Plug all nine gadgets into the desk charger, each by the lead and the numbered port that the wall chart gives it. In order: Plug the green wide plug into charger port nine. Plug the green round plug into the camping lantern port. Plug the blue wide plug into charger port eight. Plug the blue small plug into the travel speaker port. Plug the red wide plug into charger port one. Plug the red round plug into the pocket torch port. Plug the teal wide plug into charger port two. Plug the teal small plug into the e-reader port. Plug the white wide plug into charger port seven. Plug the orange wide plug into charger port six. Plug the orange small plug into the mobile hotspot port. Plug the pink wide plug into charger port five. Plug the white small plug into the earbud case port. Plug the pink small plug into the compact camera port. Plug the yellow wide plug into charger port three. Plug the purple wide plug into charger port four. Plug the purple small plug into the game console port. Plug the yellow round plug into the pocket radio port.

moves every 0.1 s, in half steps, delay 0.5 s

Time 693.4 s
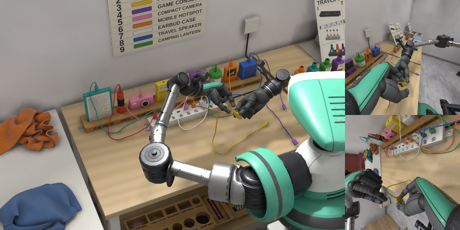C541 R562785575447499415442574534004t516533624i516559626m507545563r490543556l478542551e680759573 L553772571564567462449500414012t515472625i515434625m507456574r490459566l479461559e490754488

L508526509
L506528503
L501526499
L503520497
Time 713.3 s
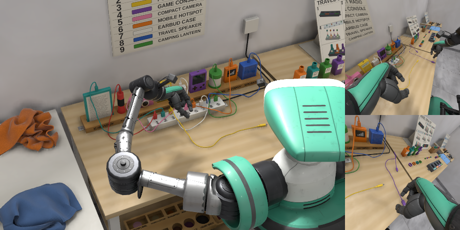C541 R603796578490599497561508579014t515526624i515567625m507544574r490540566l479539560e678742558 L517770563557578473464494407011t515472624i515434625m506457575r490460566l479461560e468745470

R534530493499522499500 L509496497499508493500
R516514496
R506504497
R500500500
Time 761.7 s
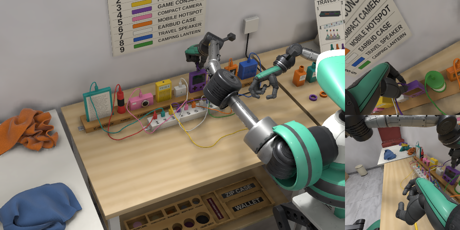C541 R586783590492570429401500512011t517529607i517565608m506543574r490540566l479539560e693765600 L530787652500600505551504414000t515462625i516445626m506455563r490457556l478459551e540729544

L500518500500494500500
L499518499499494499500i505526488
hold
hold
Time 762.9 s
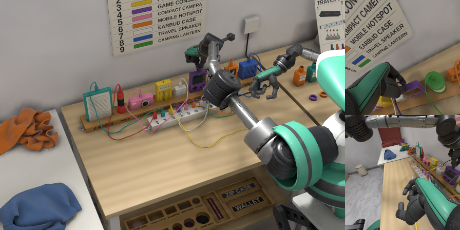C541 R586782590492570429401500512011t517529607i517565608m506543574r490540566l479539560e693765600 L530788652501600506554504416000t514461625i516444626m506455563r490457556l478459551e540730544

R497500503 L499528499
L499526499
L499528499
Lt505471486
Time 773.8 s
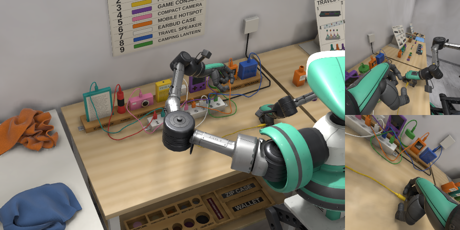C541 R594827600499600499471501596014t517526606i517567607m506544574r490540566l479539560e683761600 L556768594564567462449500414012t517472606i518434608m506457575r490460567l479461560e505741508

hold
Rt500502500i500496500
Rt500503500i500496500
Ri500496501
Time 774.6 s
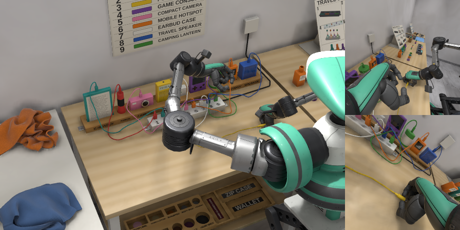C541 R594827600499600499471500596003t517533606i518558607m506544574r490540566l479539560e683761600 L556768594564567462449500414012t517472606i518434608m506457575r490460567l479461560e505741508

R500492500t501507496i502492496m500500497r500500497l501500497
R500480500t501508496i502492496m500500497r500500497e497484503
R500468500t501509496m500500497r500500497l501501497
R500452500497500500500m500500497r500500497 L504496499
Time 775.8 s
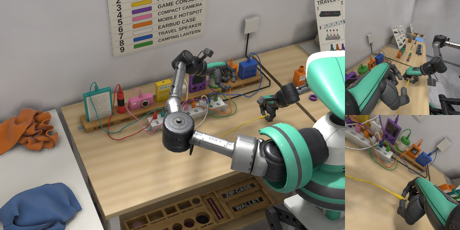C541 R594814600496600492472506596000t517536605i519556607m507544566r490541558l479540553e685755601 L558766593564567462449500414012t517472606i518434608m506457575r490460567l479461560e505742508

R483472499448502529500 L514514503
R482472498448502529500 L513520505
R482472498448504526500 L511520506
R483472497448504526500 L511522506
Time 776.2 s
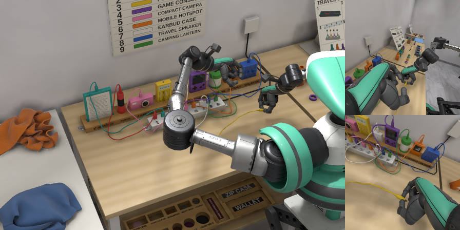C541 R590805599480591463470531590000t517536605i519556607m507544563r490541557l478541552e692755599 L564762593563567462449500414012t517472606i518434608m506457575r490460567l479461560e506741509

R482472495449502528500 L513522505
R482474495448502529500 L513522505
R480474494449502528500 L510520505
R482478495455504525500 L510520505
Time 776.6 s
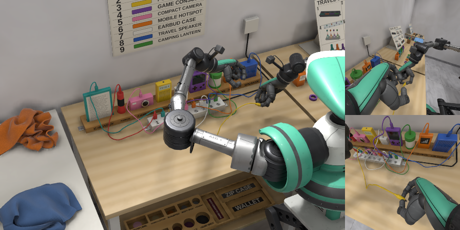C541 R586798597463566434463554575000t517536605i519556607m507545563r490542556l478542551e697758597 L567765594564567462449500414012t517472606i518434608m506457575r490460567l479461560e506742510

R485480495461504523500 L508518503
R490486495471502516500e496522496 L507512502
R494490497480500511500e497512497 L504506502
hold
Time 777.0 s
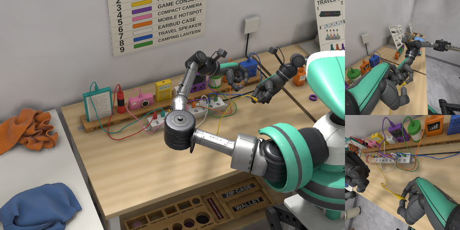C541 R582791596452530418453570553000t517536605i519556607m507545563r490542556l478542551e698765596 L569769595563567462449500414012t517472606i518434608m506457575r490460567l479461560e506743511

L500500500
hold
hold
hold
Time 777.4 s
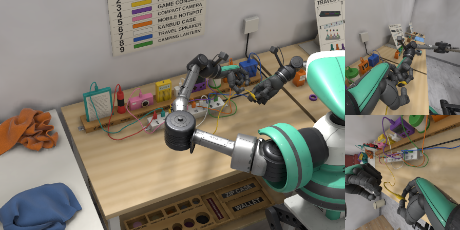C541 R579786595449503414444574537000t517536605i519556607m507545563r490542556l478542551e696771594 L571772596564567462449500414012t517472606i518434608m506457575r490460567l479461560e507745512

hold
R499498499
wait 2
R499500499
hold
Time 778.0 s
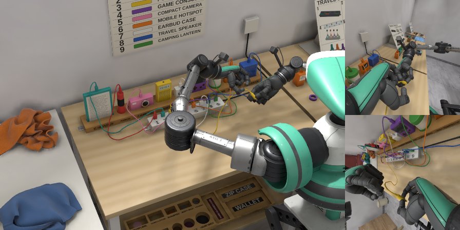C541 R578786595449500414443574534000t517536605i519556607m507545563r490542556l478542551e696772594 L571773596564567462449500414012t517472606i518434608m506457575r490460567l479461560e507745512

hold
hold
L507500502
L513502505501496499500
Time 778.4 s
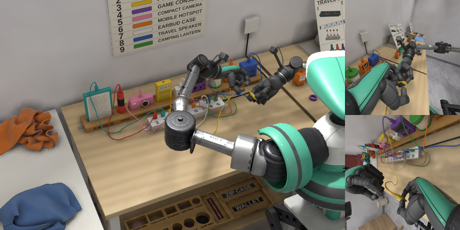C541 R578786595449500414443574534000t517536605i519556607m507545563r490542556l478542551e696772594 L571773596564567462449500414012t517472606i518434608m506457575r490460567l479461560e507745512

Rt501508497i502491495r499501499 L518506508503494497500
L521510511503490497500
L521516511503492497500e500500500
L515520510503492497500
L507524507
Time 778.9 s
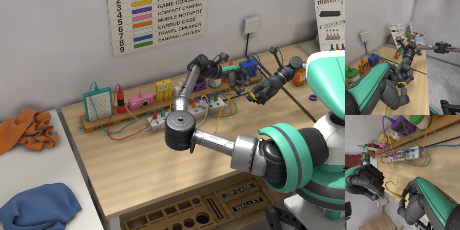C541 R578786595449500414443574535000t517536605i519556607m507545563r490542556l478542551e696772594 L572773597564567462449500414012t517472606i518434608m506457575r490460567l479461560e507745513

L503528503
L503526500
L504520499
L506512497
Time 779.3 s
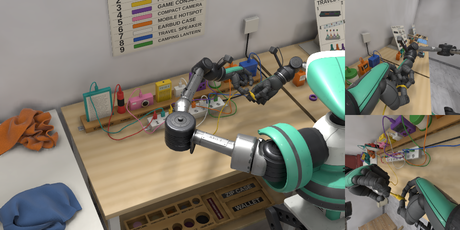C541 R578786595449500414443574534000t517535606i520555607m507545563r490543556l478542551e696772594 L576775599567567467454503411012t517472606i518434608m506457575r490460567l479461560e507746513

L504506499
hold
L500502500
hold
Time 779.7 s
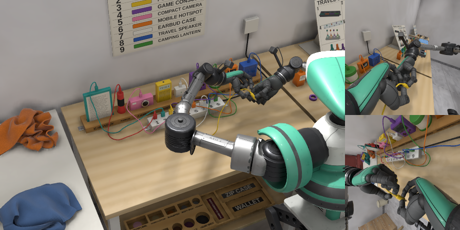C541 R578786595449500414443574535000t517535606i520555607m507545563r490543556l478542551e696772594 L577781600568566468455503411012t517472606i518434608m506457575r490460567l479461560e507748513

hold
hold
L501496499501498510500t500495500i500505500
L501494499504498519500
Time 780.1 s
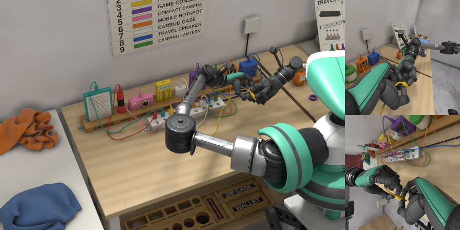C541 R578786595449500414443574535000t517535606i520555607m507545563r490543556l478542551e696772594 L577782599568566469455503411012t517472606i518434608m506457575r490460567l479461560e507749513

L500494497504498516500i500505500
Li500505500
L500500500499500501500t500499500i500505500
Lt501498500i501505500
Lt501497500i501505500
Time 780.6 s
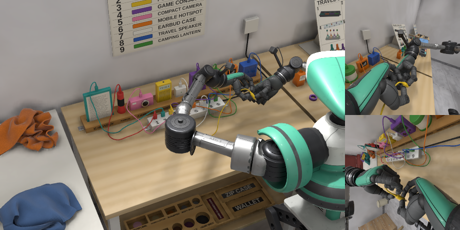C541 R578786595449500414443574534000t517535606i520555607m507545563r490543556l478542551e696772594 L577782600567568469456503410010t517471606i518435608m506457575r490460567l479461560e507748513

Rt503508497 Lt500497500i501505500
Lt500497500i501505499
Lt500501500i500501500
Lt500497498i500504497m500500499r500500499l500500499
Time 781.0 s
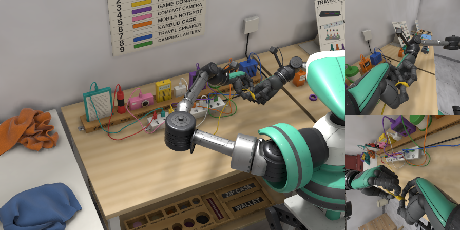C541 R578786595449500414443574535000t517535606i520555607m507545563r490543556l478542551e696772594 L577782599562573470456501410003t517467606i518442608m506457575r490460567l479461560e507746513

Lt501493496i501508495m500500497r500500497l500500497
Lt501490495i502510494
Lm500500497r500500497l501500497
Lm500500497r500500497
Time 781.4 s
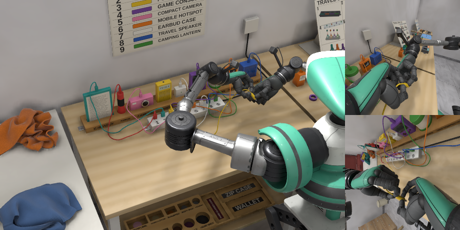C541 R578786595449500414443574534000t518535606i520555607m507545563r490543556l478542551e696772594 L577782600562573470456500410000t518464607i519446609m506457575r490460567l479461560e507746513

Rt501506497i500494496 Lt501490495i502511493m500500497r500500497l500500498
Rt500502499i500498499 Lm500500497r500500497l500500498
Rt500499500i500501500 Lm500500497r500500497l500500498
Lt501490494m500500497l500499498
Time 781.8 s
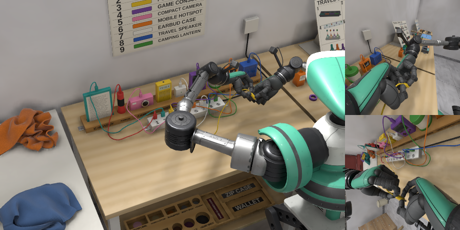C541 R578786595449500414443574534000t518535607i520555608m507545563r490543556l478542551e696772594 L577782600562573470456500410000t518464606i519447608m506456572r490460564l479461557e507746513

Rt501499500i501502500 Li501512492m500500497r500499498l500499498
Rt500498500i500503500
Rt500494500i499507500m500500502r500499501l500499501 Lt501489494m500499497r499499498l500499499
Ri499507500m500499506r500499502l500500503
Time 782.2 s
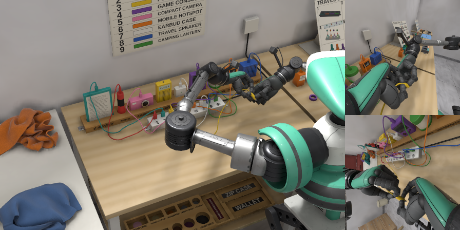C541 R578786595449500414443574535001t518534607i519555608m507545563r490543556l478542551e696772594 L577782600562573470456500410000t518463606i520447608m506456569r491460561l479461555e507746513

Rt500498499i499505500r500500505l500499504
Ri499502500m500500506r500499504l501498506 Lr500498499l500499499
Rt500501500m500500506r500499507
Rl501500502
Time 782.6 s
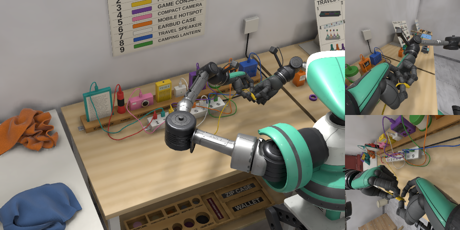C541 R578786595448500414443574535004t518533607i520558608m507545563r490543556l478542551e696772594 L577782599562573470456500410000t517463606i520447608m506456565r491459558l479460552e507746513

Rr500499503l501500502
Rr500500502
hold
R504502502
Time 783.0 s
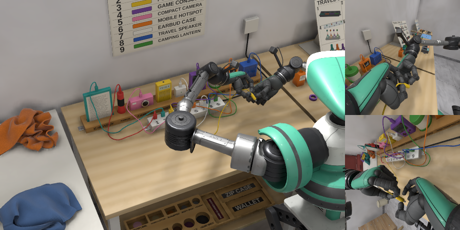C541 R578786595449500414443574535011t518528606i518564608m507544569r490542560l478540555e696772594 L577782599562573470456500410000t517463606i520447609m506455563r490458557l478459551e507746513

R510504502
R515508505
R521510508 L499498499
R532514520 L487496504501496504500
R540514531 L471492507500490508500
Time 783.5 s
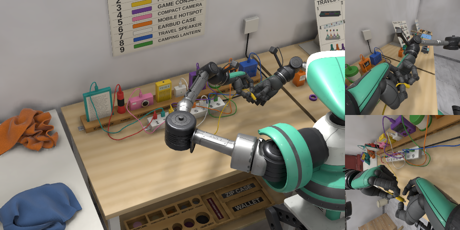C541 R578786595449500414443574535010t518529607i518565608m507544574r490540566l479539559e696772594 L577782599562573470456500410000t517463606i520447609m506455563r490457556l478458551e507746513

R541512541503498503500 L446486515501484516500
R535508541508494506500 L424480521501478521500e494466479
R520502533515488508500 L401474529500470527500e496456481
R503496524522484512500 L388472533500466533500e499454484
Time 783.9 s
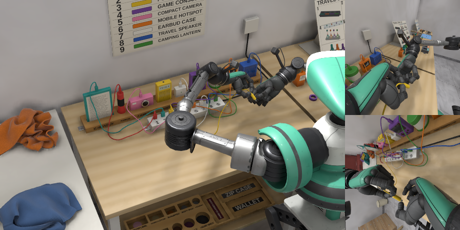C541 R581787596449500414443574535010t518529607i518565608m507544574r490541566l479539559e698773593 L577782599562573470456500410000t517463606i520447609m506455563r490457556l478458551e507746513

R487488512528478515500 L380470535500464535500e502460490
R477488502532476517500 L380472535500462535500e504462496
R473484495533474518500 L381470537500462535500e508464503
R472484493535474520500 L381472537500464535500e510468510
